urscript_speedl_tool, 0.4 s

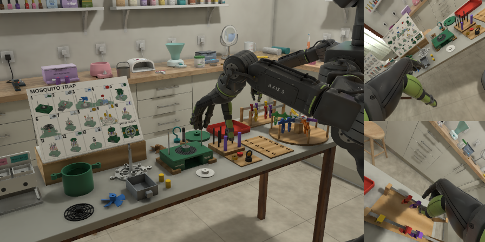R 418 527 1859, 1 100 0, -50 1 86, 11, tips 15 28 124, 15 65 125, 6 44 74, -10 40 66, -22 39 59. L 89 335 870, 0 100 0, 56 0 -83, 96, tips 15 12 123, 21 -106 124, 4 -106 125, -13 -107 122, -28 -104 102. Base. Camera 646, -1 33 94, 100 2 0

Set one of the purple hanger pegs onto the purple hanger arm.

speedl(in_tool([-0.001, 0.002, 0.009, 0.00, 0.00, 0.00]), a=5) # right
rq_move(225) # right
set_thumb([0.000, 0.000, 0.000]) # right
set_index([0.000, 0.000, 0.000]) # right
set_middle([0.000, 0.000, 0.000]) # right
set_ring([0.000, 0.000, 0.000]) # right
set_little([0.000, 0.000, 0.000]) # right
speedl(in_tool([0.001, 0.001, -0.001, 0.00, 0.00, 0.00]), a=5) # left
rq_move(0) # left
set_thumb([0.000, 0.000, 0.000]) # left
set_index([0.000, 0.000, 0.000]) # left
set_middle([0.000, 0.000, 0.000]) # left
set_ring([0.000, 0.000, 0.000]) # left
set_little([0.000, 0.000, 0.000]) # left
set_base([0.000, 0.000, 0.000])
